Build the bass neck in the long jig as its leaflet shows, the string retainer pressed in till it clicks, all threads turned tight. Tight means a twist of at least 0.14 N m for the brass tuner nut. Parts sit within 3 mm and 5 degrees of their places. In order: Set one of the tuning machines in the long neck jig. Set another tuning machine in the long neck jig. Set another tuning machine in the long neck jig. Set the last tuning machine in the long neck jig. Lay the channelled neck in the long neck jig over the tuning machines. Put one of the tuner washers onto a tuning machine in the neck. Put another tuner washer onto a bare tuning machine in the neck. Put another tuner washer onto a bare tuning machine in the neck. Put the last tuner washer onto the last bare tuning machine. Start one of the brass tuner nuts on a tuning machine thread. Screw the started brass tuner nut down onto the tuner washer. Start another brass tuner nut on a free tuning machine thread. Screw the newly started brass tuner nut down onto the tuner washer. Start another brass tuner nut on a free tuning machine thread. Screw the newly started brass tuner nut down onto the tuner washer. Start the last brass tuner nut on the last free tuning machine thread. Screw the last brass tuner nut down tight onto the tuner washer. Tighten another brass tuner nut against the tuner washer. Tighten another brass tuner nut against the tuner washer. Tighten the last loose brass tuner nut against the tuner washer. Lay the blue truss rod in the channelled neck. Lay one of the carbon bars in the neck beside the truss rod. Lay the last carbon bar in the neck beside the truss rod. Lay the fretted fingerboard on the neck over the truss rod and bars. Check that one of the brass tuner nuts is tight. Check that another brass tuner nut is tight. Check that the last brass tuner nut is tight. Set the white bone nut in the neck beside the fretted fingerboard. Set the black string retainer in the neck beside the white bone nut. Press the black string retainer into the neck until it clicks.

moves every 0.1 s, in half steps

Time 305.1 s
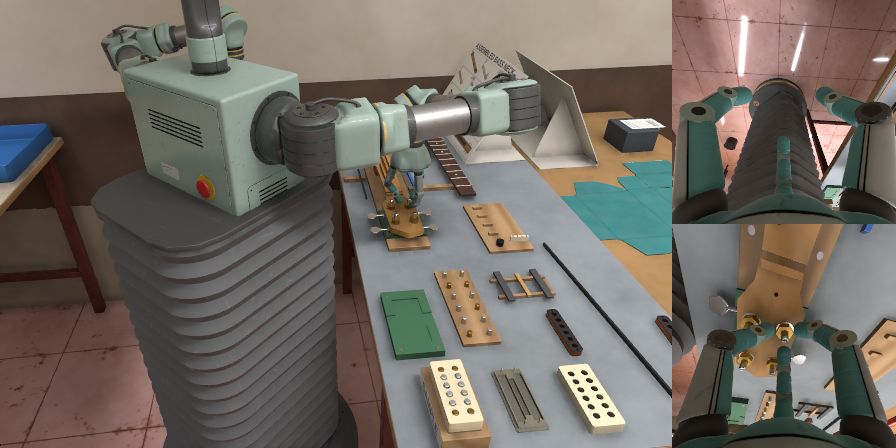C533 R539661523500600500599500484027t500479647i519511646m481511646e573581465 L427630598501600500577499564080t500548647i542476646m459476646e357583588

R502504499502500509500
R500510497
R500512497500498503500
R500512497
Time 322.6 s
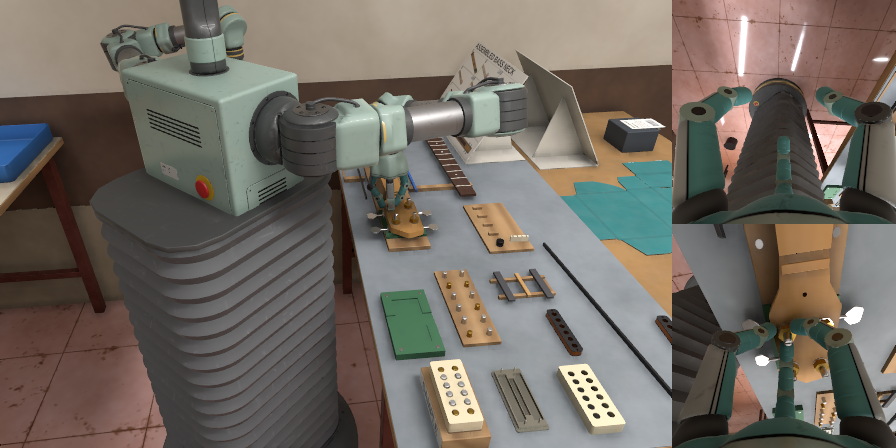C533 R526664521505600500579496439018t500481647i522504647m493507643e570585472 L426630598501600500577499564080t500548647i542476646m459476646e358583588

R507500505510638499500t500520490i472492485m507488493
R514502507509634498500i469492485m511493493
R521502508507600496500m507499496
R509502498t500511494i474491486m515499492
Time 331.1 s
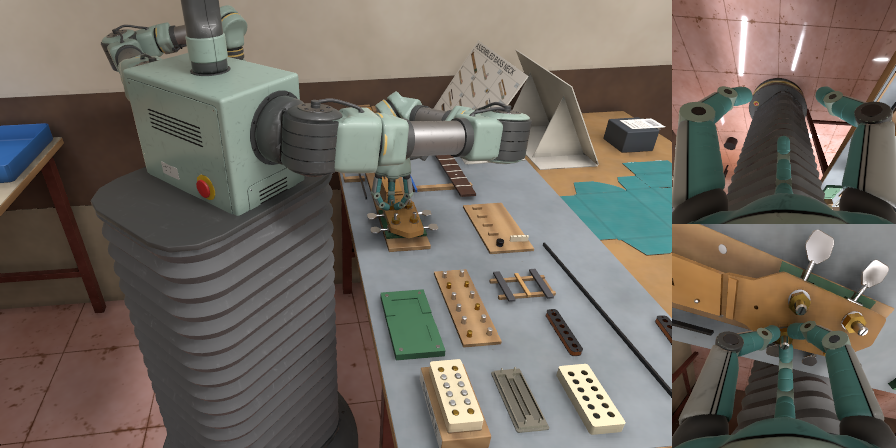C533 R528664523500600501491501400013t500486646i514505646m489509645e571596467 L427630598501600500577499564080t500548647i542476646m459476646e357583588

R500496497500542500500
R500496497500544500500i469488478m524480480
R500496497500544500500
R500496497500542500500i468489478m523479480
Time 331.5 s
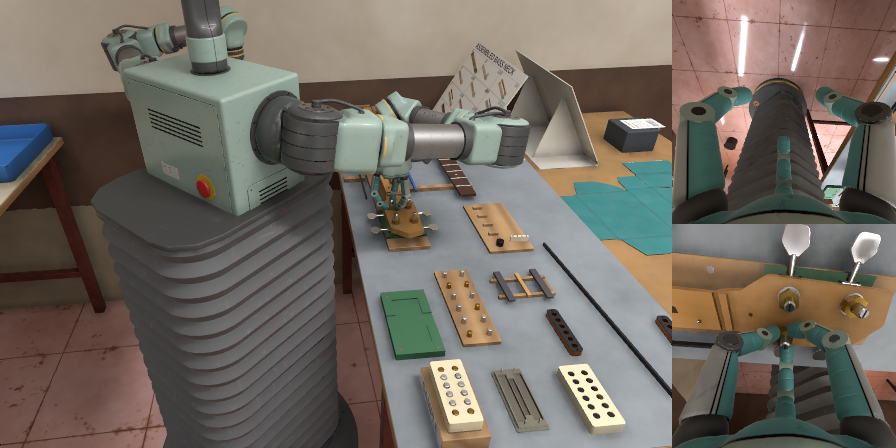C533 R528664523500600500466500406013t500486646i515504646m490510645e571598467 L427630598501600500577499564080t500548647i542476646m459476646e357583588

R500496497500528500500
Ri467490478m522478480
hold
R500496497501502502500
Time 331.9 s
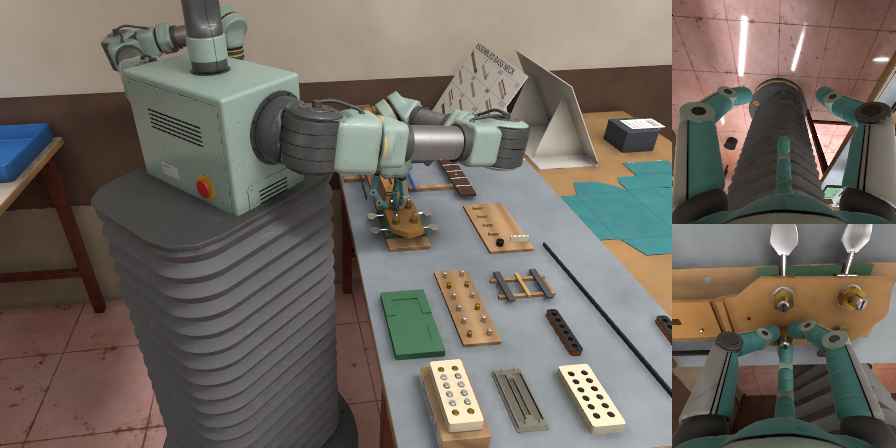C533 R528664523500600500455500411013t500486646i514505646m489509645e570599467 L427630598501600500577499564080t500548647i542476646m459476646e357583588

hold
Rt501523486i467491477
R500496497500504500500t501523486m522478479
R500496497500516500500
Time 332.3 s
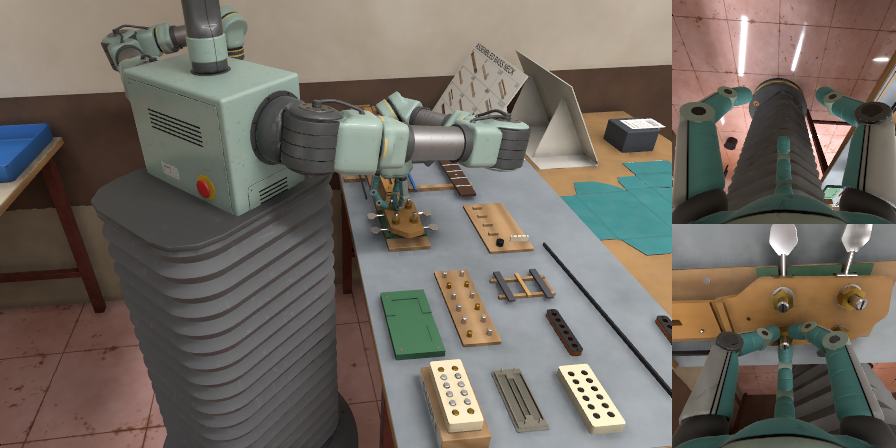C533 R528664523500600500454500411012t500486646i514506646m489509645e571600467 L427630598501600500577499564080t500548647i542476646m459476646e357583588

R500496497500528500500
R500496497500528500500
Rt501522486i467491477m522477479
hold
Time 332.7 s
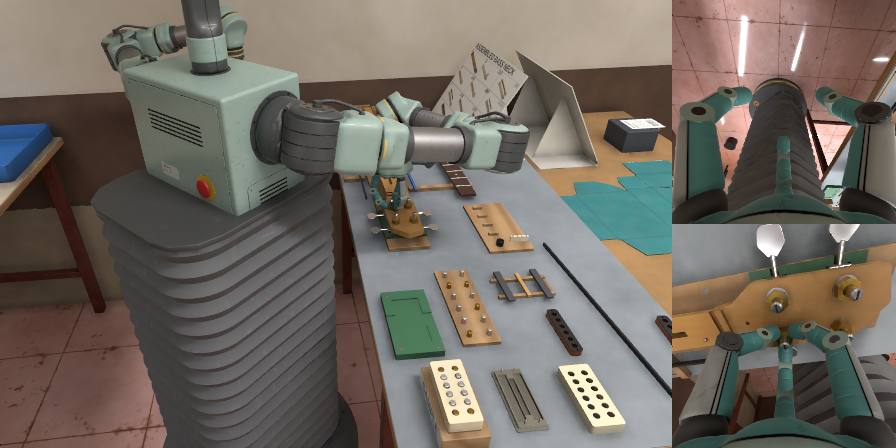C533 R528664523500600500443500418013t500486646i514505646m489509645e570601467 L427630598501600500577499564080t500548647i542476646m459476646e357583588

hold
R500496497500518500500
R500496497500530500500
R500496497500530500500t501523486i466493477m521475479
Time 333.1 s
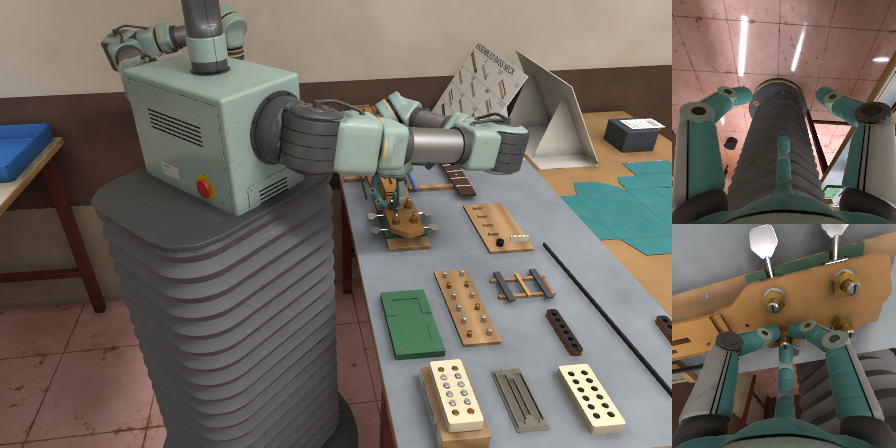C533 R528664523500600500438500422013t500486646i514505646m489509645e570601467 L427630598501600500577499564080t500548647i542476646m459476646e357583588

Rt501523486
Rt501523486i465494477m520474479
Rt501523486m519473479
Rt501523486i464495477
R499496496501506502500t501523486m519472479
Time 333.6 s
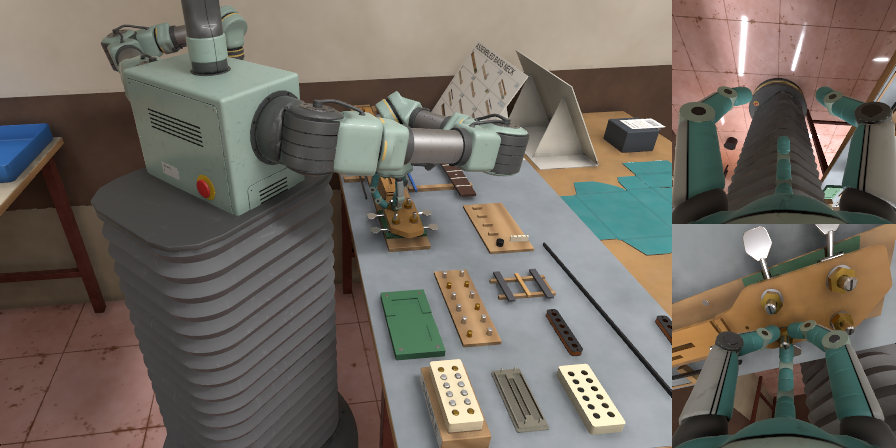C533 R528664523500600500433500426013t500486646i514505646m489510645e570602467 L427630598501600500577499564080t500548647i542476646m459476646e357583588

R499496496501518502500t501523487
R499496496501532502500t502523486i464496476
R499496496500530500500t502523486
Rt502523486m518471478
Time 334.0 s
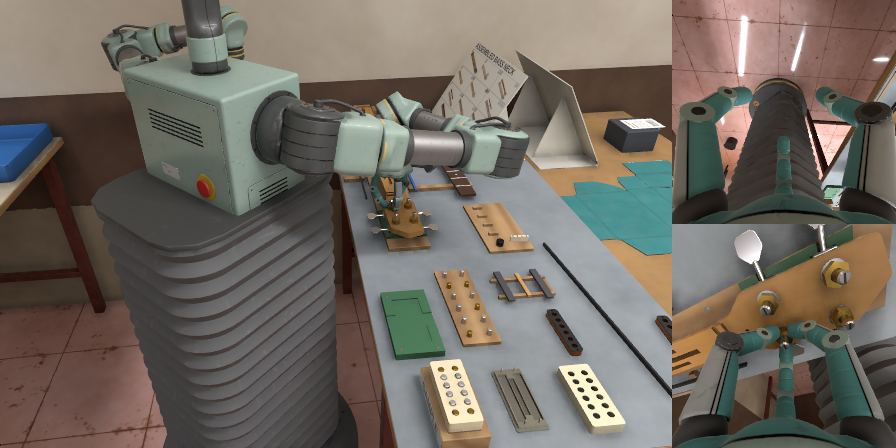C533 R528664523500600501424500435013t500486646i514505646m489509645e570603466 L427630598501600500577499564080t500548647i542476646m459476646e357583588

Rt502523486i464496476
Rt502523486
R499496498t502523486i466495477
Rt501518490i474491483m520482484
Rt500506497i490498496m506493496
Rt500499500i501500500m500501500
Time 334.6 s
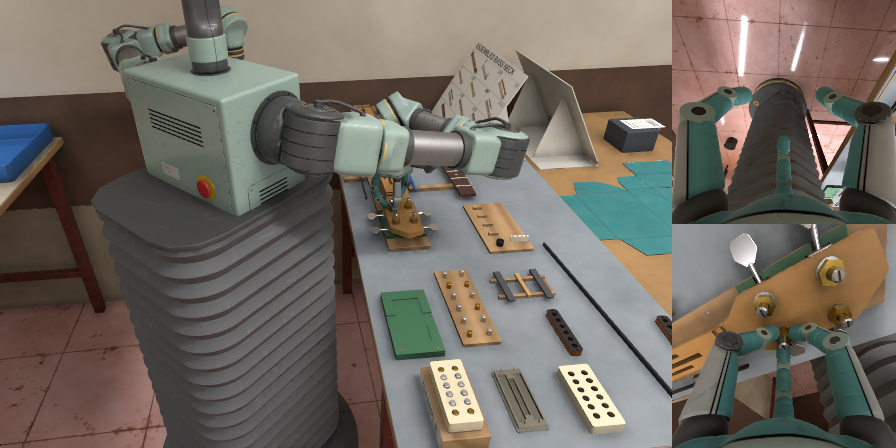C533 R528664522500600500422500437015t500484646i513507646m486507646e570603466 L427630598501600500577499564080t500548647i542476646m459476646e357583588

Rt500498500i501501500m498501500
Rt500498500i502502500m497501500
Rt500497500i502503500m496501500
Rm498501500
hold
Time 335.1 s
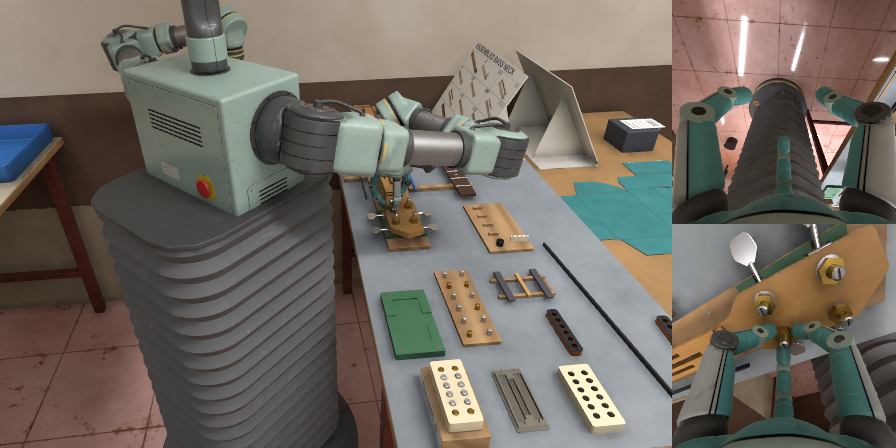C533 R528664523500600500422500437022t500481646i516509646m483509646e570603466 L427630598501600500577499564080t500548647i542476646m459476646e357583588

Rt500498500i501501500m499501500
Ri502501500
Rm499501501
R500496497t500499500m499501501
R500494497
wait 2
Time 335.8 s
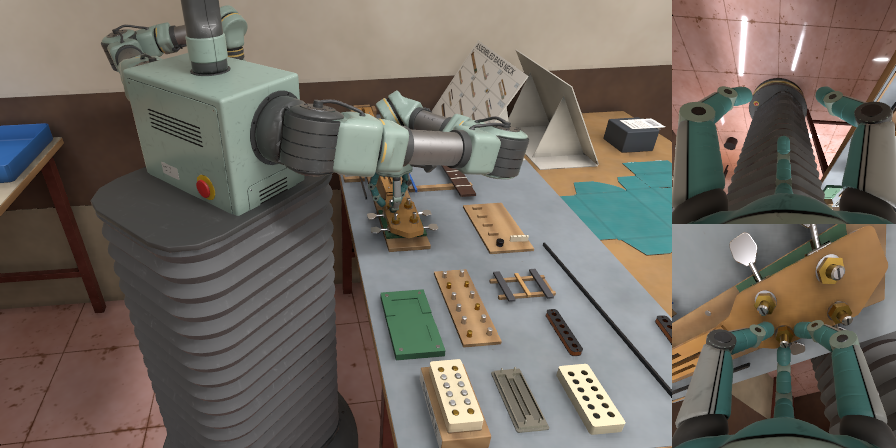C533 R528663523500600500422500437027t500478646i519511646m481511647e570603466 L427630598501600500577499564080t500548647i542476646m459476646e357583588

hold
R500480497
R500464497502500499500
R500448497
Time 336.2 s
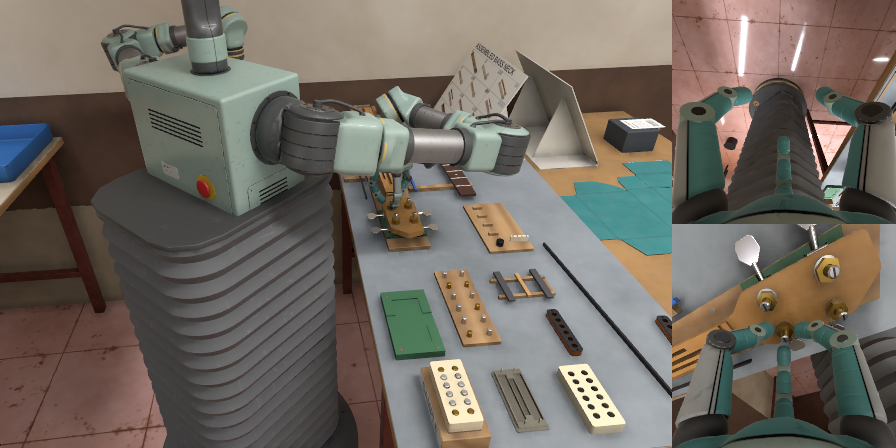C533 R528661523500600501422500437027t500478646i519511646m481511647e570601466 L427630598501600500577499564080t500548647i542476646m459476646e357583588

R499450496500500497500
R500462497
hold
hold
